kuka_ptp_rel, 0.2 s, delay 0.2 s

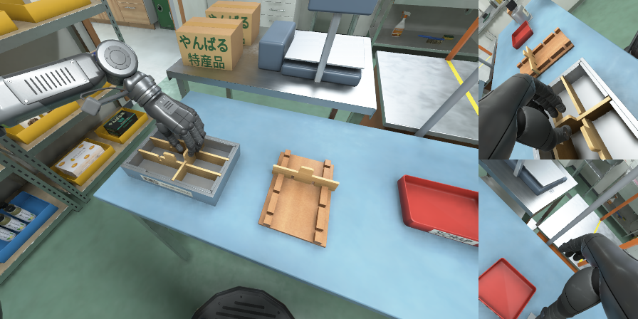R joints 131 83 -72 106 -87 102 -157, 399 -436 303, 0 0 -100, 100 0 0, 96, tips 15 -12 123, 21 106 124, 4 106 125, -13 107 122, -28 104 102. L joints 109 55 -98 93 133 -75 -73, 469 202 80, -1 -6 -100, 26 96 -6, 20, tips 16 -29 125, 21 -64 126, 4 -64 126, -13 -64 121, -28 -66 110. Torso joints 174. Base. Camera 162 11 448, 61 11 -78, 14 -99 -3

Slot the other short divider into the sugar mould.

R: PTP_REL {A1 0.05, A2 -0.06, A3 0.04, A4 -0.09, A5 0.00, A6 0.06, A7 -0.03}
L: PTP_REL {A1 2.18, A2 -0.51, A3 -1.10, A4 3.65, A5 -1.55, A6 5.75, A7 9.08}
L: GRIP(19.6)
